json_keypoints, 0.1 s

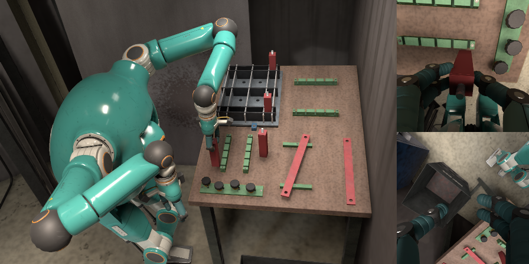R 310 -322 258, 0 0 -100, -68 73 0, 39, tips 0 -29 146, 12 27 147, -12 27 147. L 336 59 129, -1 4 -100, 0 -100 -4, 22, tips 0 19 144, 12 -20 146, -12 -20 147. Base. Camera 651 -1001 1267, -23 68 -69, 97 18 -14
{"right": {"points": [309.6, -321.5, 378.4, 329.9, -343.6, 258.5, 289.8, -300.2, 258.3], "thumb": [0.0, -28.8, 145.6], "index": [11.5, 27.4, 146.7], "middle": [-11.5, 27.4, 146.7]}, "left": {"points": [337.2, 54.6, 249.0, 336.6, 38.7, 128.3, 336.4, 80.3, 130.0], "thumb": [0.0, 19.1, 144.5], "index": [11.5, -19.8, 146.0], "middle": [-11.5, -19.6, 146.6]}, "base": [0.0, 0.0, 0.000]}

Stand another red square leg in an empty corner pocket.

{"right": {"points": [309.5, -321.6, 378.2, 330.0, -343.7, 258.3, 289.6, -300.1, 258.2], "thumb": [0.0, -29.2, 145.8], "index": [11.5, 27.7, 146.8], "middle": [-11.5, 27.7, 146.8]}, "left": {"points": [337.2, 54.5, 254.1, 336.6, 46.0, 133.6, 336.5, 73.1, 134.8], "thumb": [0.0, -11.9, 127.3], "index": [11.5, 6.1, 135.0], "middle": [-11.5, 8.4, 134.6]}}
